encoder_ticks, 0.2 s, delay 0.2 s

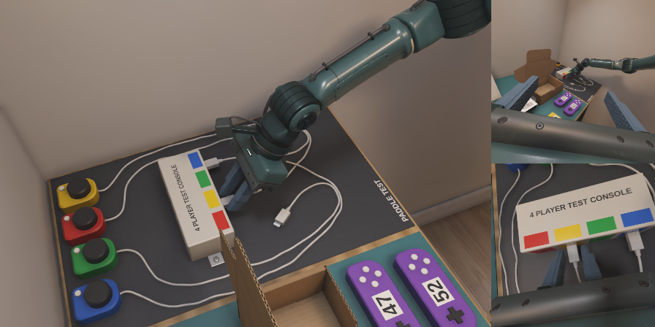R joints 23 56 -29 62 56 -42 12, 527 -577 38, 53 -16 -83, -29 -96 1, 27. L joints 10 22 -2 129 -90 70 -37, 384 71 353, 25 -96 -12, -97 -25 1, 110. Torso joints 486. Base. Camera 794 -154 711, -38 -53 -76, -79 62 -4
2308,2689,1717,2758,2684,1576,2184,27,2162,2303,2023,3520,1028,2846,1630,110,486,0,0,2048

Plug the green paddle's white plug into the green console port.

2246,2753,1736,2868,2690,1563,2238,27,2162,2303,2023,3520,1028,2846,1630,110,486,0,0,2048
